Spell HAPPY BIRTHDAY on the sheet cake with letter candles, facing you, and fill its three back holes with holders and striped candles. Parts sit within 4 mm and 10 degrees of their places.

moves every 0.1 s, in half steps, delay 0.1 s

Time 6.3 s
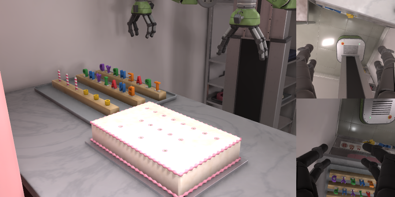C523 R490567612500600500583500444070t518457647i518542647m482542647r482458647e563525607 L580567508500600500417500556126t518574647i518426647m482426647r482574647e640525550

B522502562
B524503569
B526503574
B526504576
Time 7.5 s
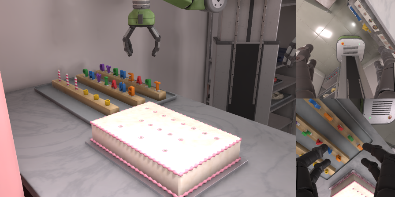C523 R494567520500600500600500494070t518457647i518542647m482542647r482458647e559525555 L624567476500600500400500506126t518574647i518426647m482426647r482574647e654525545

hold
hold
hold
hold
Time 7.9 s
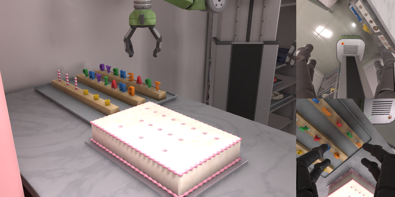C523 R494567520500600500600500495070t518457647i518542647m482542647r482458647e558525555 L624567477500600500400500505126t518574647i518426647m482426647r482574647e654525544

R482504512496492501500t500501500i500499500m500499500r500501500e491512495 Le500498500
R458512527492482499500t500507500i500493500m500493500r500507500e480518491 Le500496500
R438518541489474499500t500512500i500488500m500488500r500512500
R426518548486468501500t500512500i500488500m500488500r500512500
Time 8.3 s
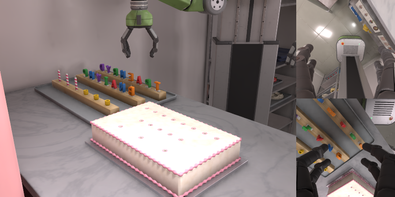C523 R488569523501600496600499504062t518461647i518539647m482539647r482461647e554527553 L625567476500600500400500505126t518574647i518426647m482426647r482574647e654524544

R421520552484466500500t500512500i500488500m500488500r500512500
R421522552486466499500t500513500i500488500m500488500r500512500
R420520550485468497500t500504499i500495499m500495499r500505499
R421520552485468497500t500512496i500482494m500482494r500518494
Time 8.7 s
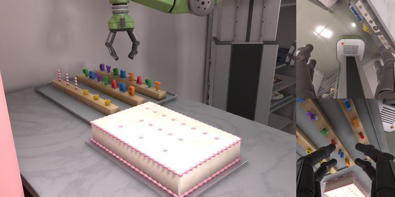C523 R471573532505599486596499528031t518477647i518524647m482524647r482476647e540527552 L624567476500600500400500505126t518574647i518426647m482426647r482574647e654524544

R419520553485466497500t500503500i500496500m500496500r500504500
R419522553486466496500t500506499i500492498m500492498r500508498
R418524552486466496500t500514495i500482493m500482493r500518493
R423526548487468497500t500501500i500499500m500499500r500501500
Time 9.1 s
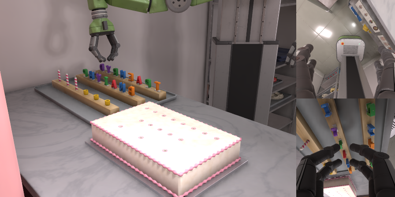C523 R453578543515596477586499551015t518484645i518515644m482515644r482485644e518522556 L624567476500600500400500505126t518574647i518426647m482426647r482574647e654524544

R445532537490476498500t500494503i500508504m500508504r500492504
R471536521494484499500m500512505r500488505
R489524509497490500500
hold
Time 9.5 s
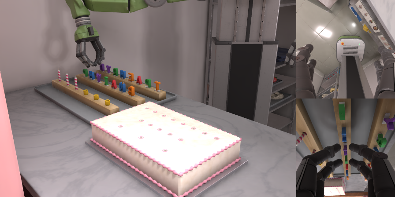C523 R443586549523594474576500565020t518482647i518517646m482517646r482483646e505519559 L624567476500600500400500505126t518574647i518426647m482426647r482574647e654524545

Ri500501500
hold
R503502500
R501518502
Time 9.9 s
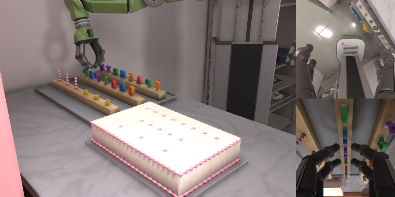C523 R443586549522594474576500565022t518481647i518519647m482519647r482481647e505519559 L624567476500600500400500505126t518574647i518426647m482426647r482574647e654524544

R503532500
R503536500
R503532500
R503518500
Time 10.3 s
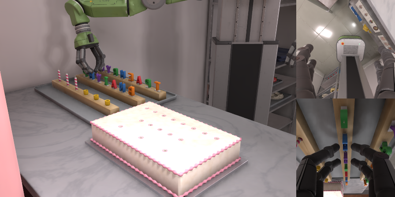C523 R443592549523594474576500565022t518481647i518519647m482519647r482481647e505522559 L624567476500600500400500505126t518574647i518426647m482426647r482574647e654524544

hold
hold
hold
hold
Rt500509500i500492500
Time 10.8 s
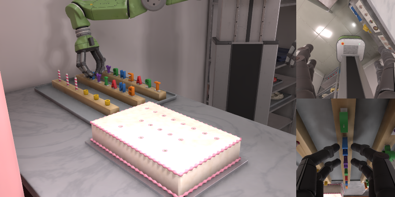C523 R443594549522594474576500565022t518481647i518519647m482519647r482481647e505523559 L624567476500600500400500505126t518574647i518426647m482426647r482574647e654524544

hold
Ri500492500
hold
Rt500503499i500495499
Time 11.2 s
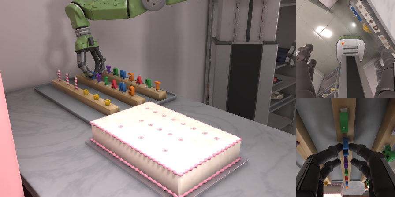C523 R443594549522594474576500565008t518489647i518512647m482519647r482481647e505523559 L624567476500600500400500505126t518574647i518426647m482426647r482574647e654524544

Rt500505498i500493498
Rt500506497i500491497
Rt500508496i500490496
Rt500508496i500488495
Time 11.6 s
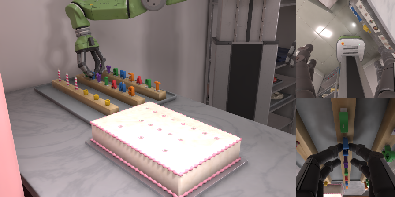C523 R443594549522594474576500565006t518490647i518511647m482519647r482481647e505523559 L624567476500600500400500505126t518574647i518426647m482426647r482574647e654524544

Rt500509496i500487494
hold
hold
R503490500
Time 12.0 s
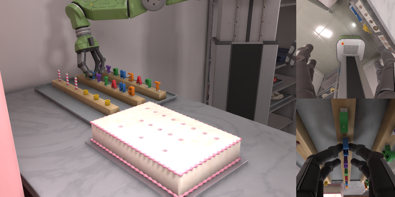C523 R443594549522594474576500565005t518490646i518511647m482519647r482481647e505523559 L624567476500600500400500505126t518574647i518426647m482426647r482574647e654524544

R503478500
R501466502
R501454502
R503434500
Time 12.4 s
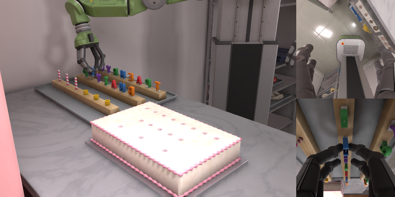C523 R443587549522594474576500565005t518490646i518511647m482519647r482481647e506520559 L624567476500600500400500505126t518574647i518426647m482426647r482574647e654524544

R506418492
R522426464500500500500
R537446431
R547468412
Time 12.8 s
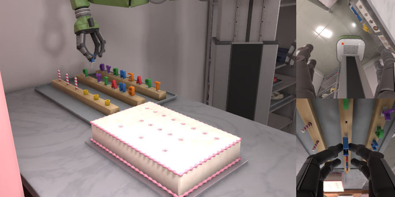C523 R447573542521594474576501565005t518490646i518511647m482519647r482481647e511516556 L624567476500600500400500505126t518574647i518426647m482426647r482574647e654524544

R551480404
R551488401
R549488403
R551488404
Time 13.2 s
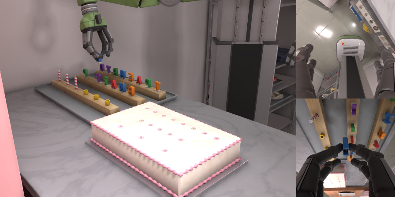C523 R457570521521594475576500565005t518490646i518511647m482519647r482481647e520519549 L624567476500600500400500505126t518574647i518426647m482426647r482574647e654524544

R551488404
R551488404
R552490403
R552494403e518506472
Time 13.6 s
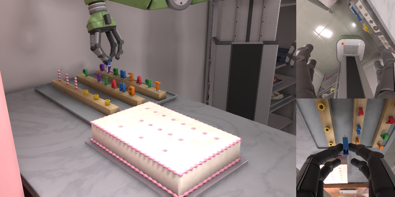C523 R468568500522594475576500565005t518490646i518511647m482519647r482481647e526522543 L624567476500600500400500505126t518574647i518426647m482426647r482574647e654524544

R551494404e516506472 Le500496500
R549494405
R549496405
R549498405
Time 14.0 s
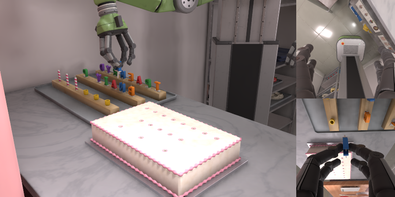C523 R479567479522594475576500565005t518490646i518511647m482519647r482481647e528524536 L624567476500600500400500505126t518574647i518426647m482426647r482574647e654524545

R552500406
R551498404
R551496404
R549496405
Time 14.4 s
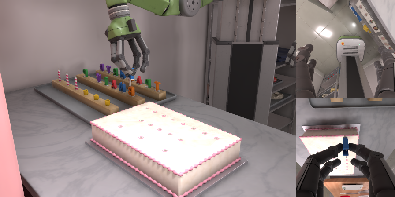C523 R489567459522594475576500565005t518490646i518511647m482519647r482481647e529525527 L624567476500600500400500505126t518574647i518426647m482426647r482574647e654524545

R549498405
R551498404
R551498404
R549498405
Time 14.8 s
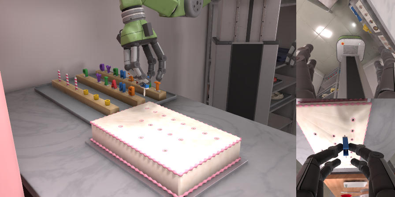C523 R500567438522594475576499565005t518490646i518511647m482519647r482481647e530524515 L624567476500600500400500505126t518574647i518426647m482426647r482574647e654524545

R548498404
R548496404
R549498405
R547506409
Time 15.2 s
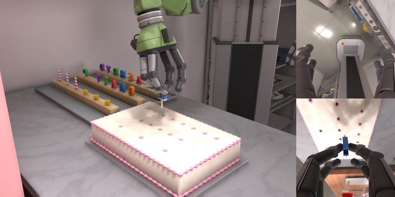C523 R511568417522594475576499565005t518490646i518511647m482519647r482481647e531519501 L624567476500600500400500505126t518574647i518426647m482426647r482574647e654524545

R542516416
R528534443
R514544473
R505532493
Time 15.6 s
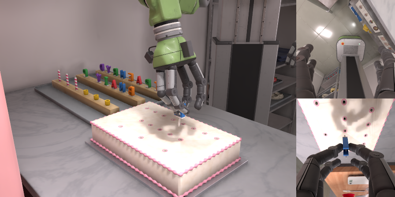C523 R518575404522594475576499565005t518490646i518511647m482519647r482481647e532515492 L624567476500600500400500505126t518574647i518426647m482426647r482574647e654524545

hold
hold
hold
hold
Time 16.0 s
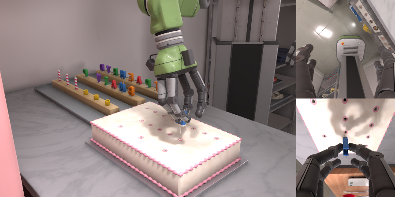C523 R518576404522594474576500565005t518490646i518511647m482519647r482481647e532516492 L624567476500600500400500505126t518574647i518426647m482426647r482574647e654524545

hold
Re499496498 L501502502e499510496
R500496503 L503508503e499518496
L503518503e499522498
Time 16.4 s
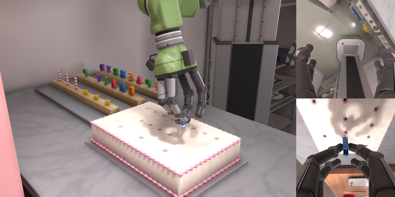C523 R518576404522594474576500565005t518490646i518511647m482519647r482481647e532516492 L624568476500600500400500505126t518574647i518426647m482426647r482574647e654526545

Re499536496 L503526503e499526498
Re498542494 L501532502e497532497
Re498530494 L501534502e497536497
R503496500e499516496 L501530502e497530497
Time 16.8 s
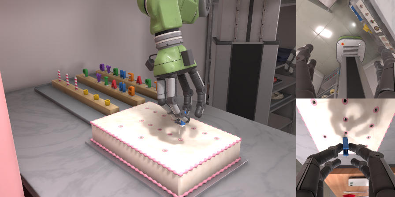C523 R517576404522594474576500565005t518490646i518511647m482519647r482481647e532523492 L624574476500600500400500505126t518574647i518426647m482426647r482574647e654532545

R503500503e500514497 L501524504e499524498
Re500508497 L501516504e499516498
Le497506497
L501500502
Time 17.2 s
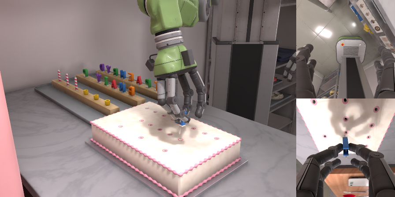C523 R517576404522594474576500565005t518490646i518511647m482519647r482481647e532525492 L624578476500600500400500505126t518574647i518426647m482426647r482574647e654536545

hold
hold
hold
R503500503502500499500
R504504502505496496500
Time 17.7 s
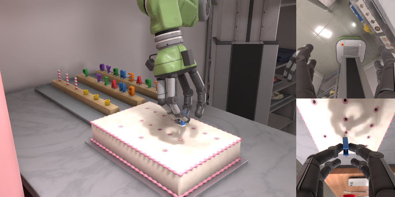C523 R518576404522594475576500565005t518490646i518511647m482519647r482481647e532525491 L624578476500600500400500505126t518574647i518426647m482426647r482574647e654536545

R504506502505494493500
R504508502503496495500
R503508503502498496500
R501510504
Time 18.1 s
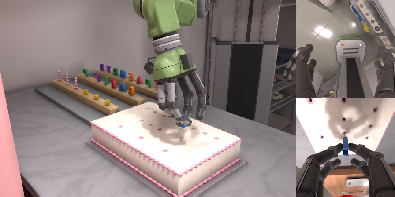C523 R518578404527594478574494567005t518490646i518511647m482519647r482481647e531522489 L624578476500600500400500505126t518574647i518426647m482426647r482574647e654536545

R500508503
R503510503
R503508503
R503510503
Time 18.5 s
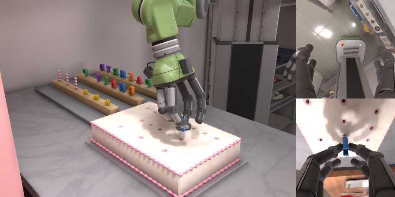C523 R518581404527594478574494567005t518490646i518511647m482519647r482481647e530523489 L624578476500600500400500505126t518574647i518426647m482426647r482574647e654536545

R501510502
R501508502
R503508503
R503510503
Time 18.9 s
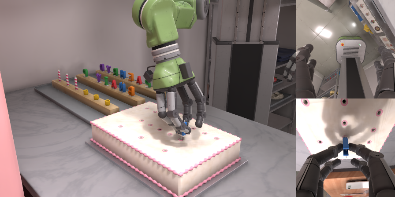C523 R518583404527594478574494567005t518490646i518511647m482519647r482481647e530523489 L624578476500600500400500505126t518574647i518426647m482426647r482574647e654536545

R503510503
R503510503
R503508503
hold
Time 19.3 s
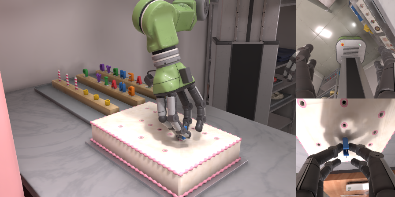C523 R518586404527594478574494567005t518490646i518511647m482519647r482481647e530524489 L624578476500600500400500505126t518574647i518426647m482426647r482574647e654536545

hold
hold
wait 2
R503496503
Re501514502
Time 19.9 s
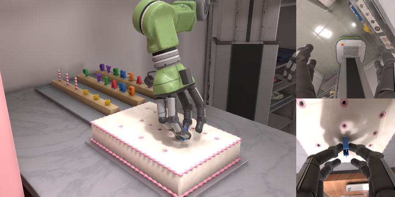C523 R518585404527594478574494567005t518490646i518511647m482519647r482481647e531524489 L624578476500600500400500505126t518574647i518426647m482426647r482574647e654536545

hold
Re502510499 Le499498498
hold
Rt500491500i500508500
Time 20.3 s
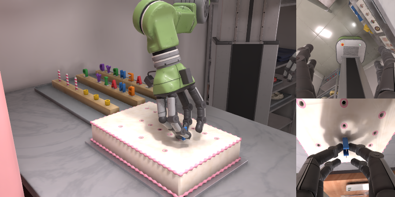C523 R518586404527594478574494567005t518490646i518511647m482519647r482481647e531527489 L624578476500600500400500505126t518574647i518426647m482426647r482574647e654535545

Rt500488499i500506499
Rt500489498i500506499
Rt500493500i500507500
Rt500500501i500504500
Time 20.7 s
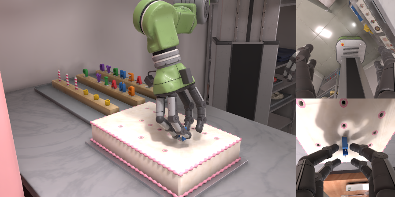C523 R518585404527594478574494567024t518478645i518518646m482519647r482481647e531526489 L624578476500600500400500505126t518574647i518426647m482426647r482574647e654535545

Rt500502502i500502501
Rt500503501
hold
hold
hold
